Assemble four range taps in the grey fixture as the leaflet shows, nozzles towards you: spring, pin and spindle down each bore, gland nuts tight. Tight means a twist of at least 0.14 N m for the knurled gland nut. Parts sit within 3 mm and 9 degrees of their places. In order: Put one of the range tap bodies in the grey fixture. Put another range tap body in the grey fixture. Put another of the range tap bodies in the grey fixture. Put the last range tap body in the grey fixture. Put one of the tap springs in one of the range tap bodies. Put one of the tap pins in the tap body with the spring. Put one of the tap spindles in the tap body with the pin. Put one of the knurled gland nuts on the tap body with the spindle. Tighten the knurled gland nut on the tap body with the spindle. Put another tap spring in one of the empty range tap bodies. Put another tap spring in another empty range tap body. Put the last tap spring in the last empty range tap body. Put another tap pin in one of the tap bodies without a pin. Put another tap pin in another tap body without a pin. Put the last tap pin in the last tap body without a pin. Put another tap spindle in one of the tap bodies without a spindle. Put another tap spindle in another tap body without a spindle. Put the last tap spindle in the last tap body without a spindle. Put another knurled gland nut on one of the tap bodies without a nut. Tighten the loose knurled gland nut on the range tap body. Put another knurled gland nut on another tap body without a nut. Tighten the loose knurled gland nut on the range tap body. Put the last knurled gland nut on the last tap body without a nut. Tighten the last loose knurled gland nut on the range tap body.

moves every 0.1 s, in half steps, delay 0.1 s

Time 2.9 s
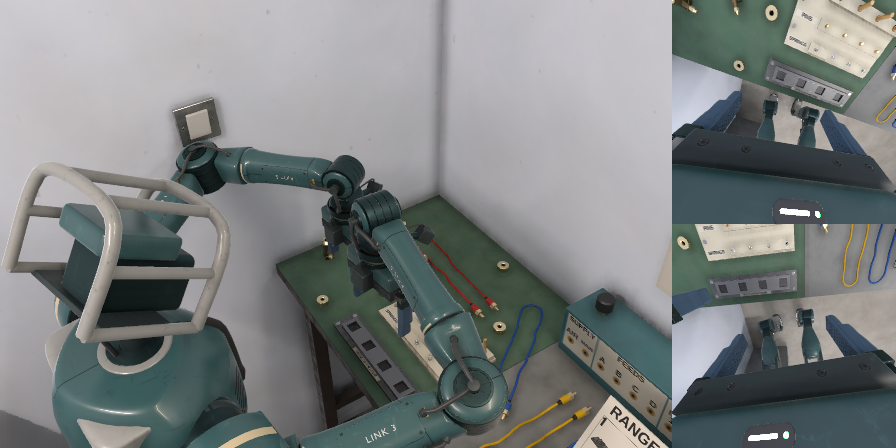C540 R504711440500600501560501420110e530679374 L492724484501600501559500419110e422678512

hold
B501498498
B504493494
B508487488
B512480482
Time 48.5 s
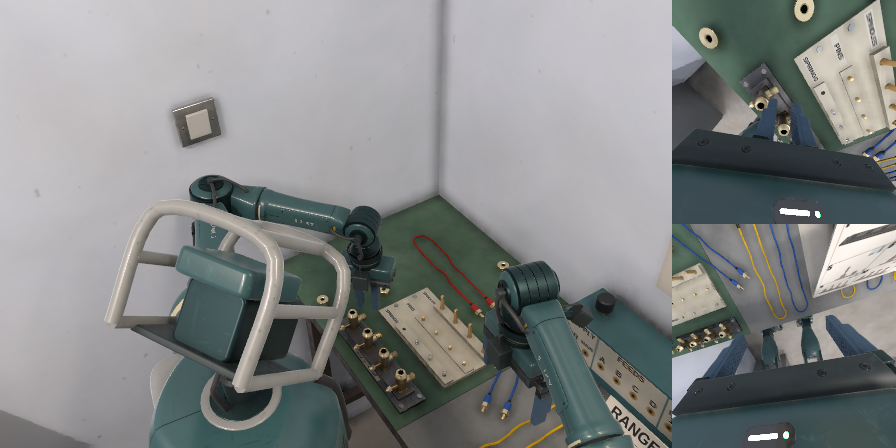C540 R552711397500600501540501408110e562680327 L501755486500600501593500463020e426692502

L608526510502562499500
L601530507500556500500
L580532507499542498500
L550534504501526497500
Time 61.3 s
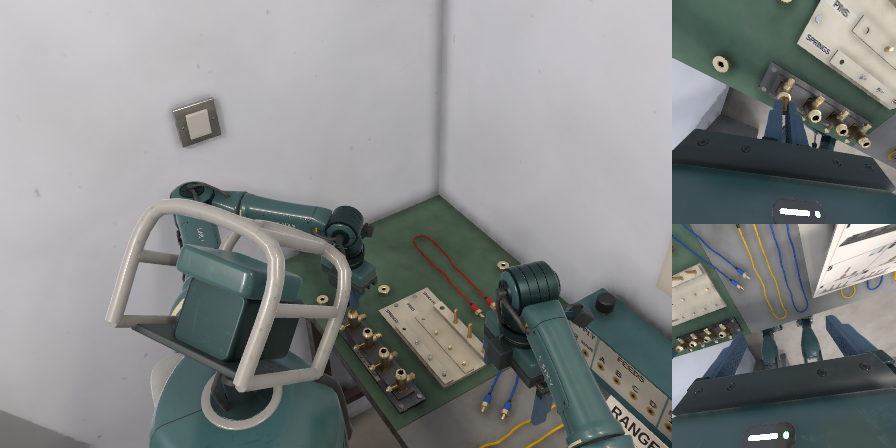C540 R552711397500600501540501408110e562680327 L490753485500600501571500430006e417693500

hold
L498500501500500500514
L498500501500500500510
hold
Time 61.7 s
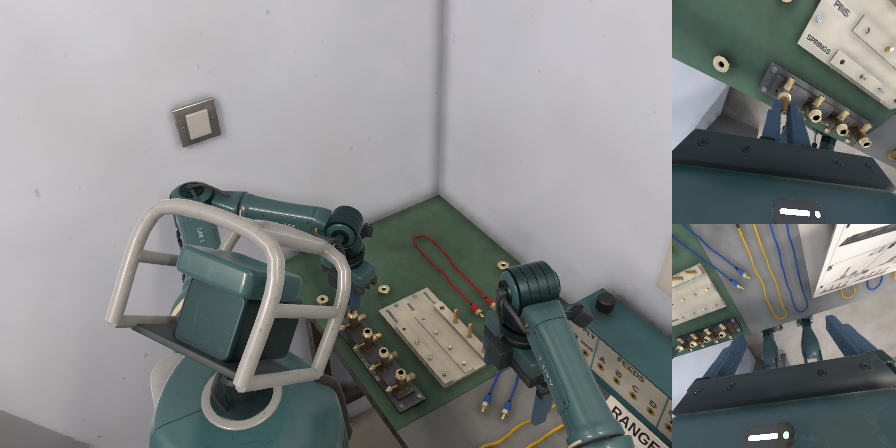C540 R552711397500600501540501408110e562680327 L489753485500600501571501430014e417693500

hold
hold
hold
L501492502498500501528
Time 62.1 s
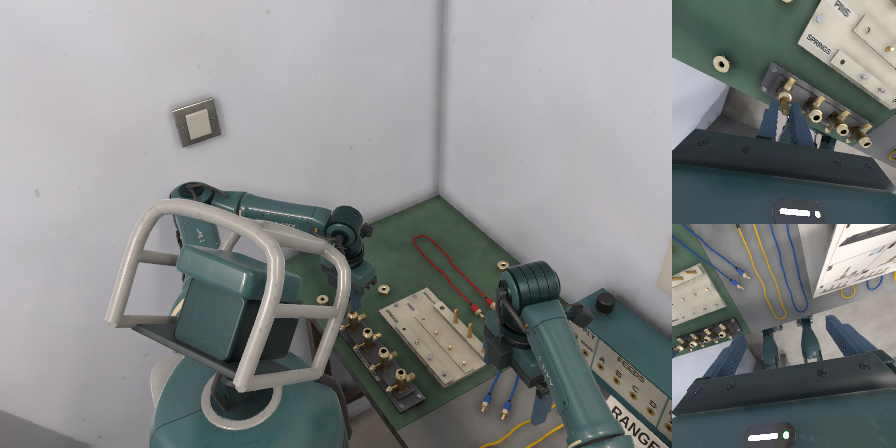C540 R552711397500600501540501408110e562680327 L489753485500600501571501430016e417693500

L499468503500498500500
L494452509500492500500
L478462525500476500500
L467486545500460500500
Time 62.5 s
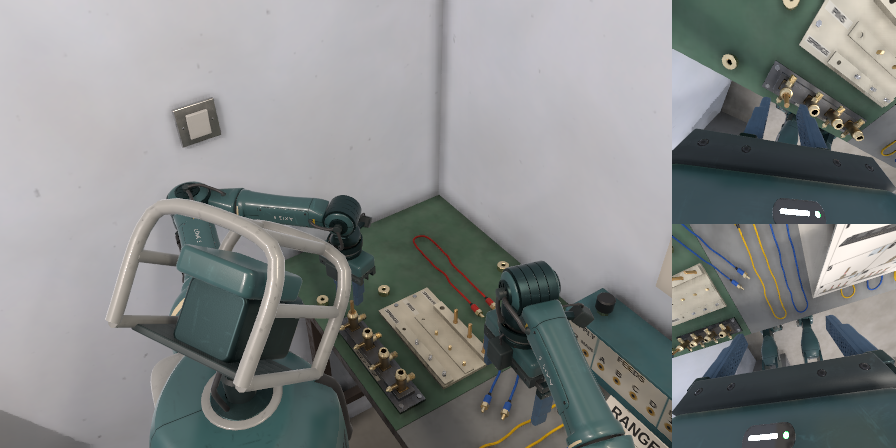C540 R552711397500600501540501408110e562680327 L488747486500600501574500433042e416693500

L460506553500448500500
L459518554500440500500
L461528550500436500500
L465536546500436500500
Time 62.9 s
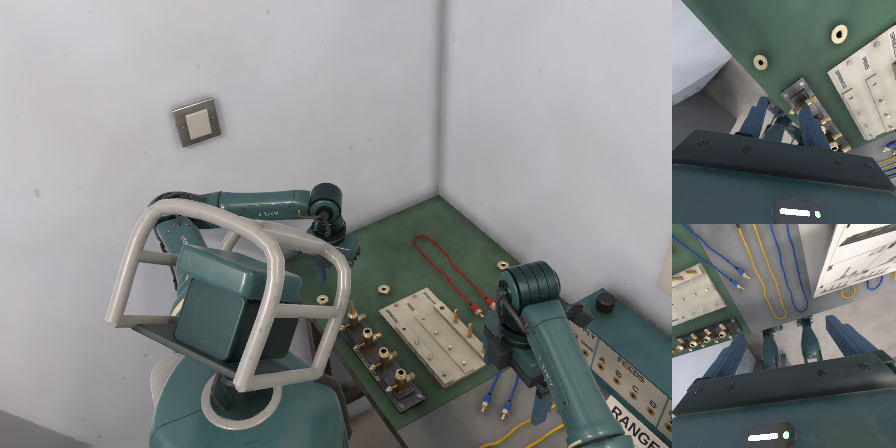C540 R552711397500600501540501408110e562680327 L480748497500600500594500467044e406695496

L467544542501436502500e473514484
L471550537503438501500e481510488
L480558532502444499500e487506491
L485562521500454500500
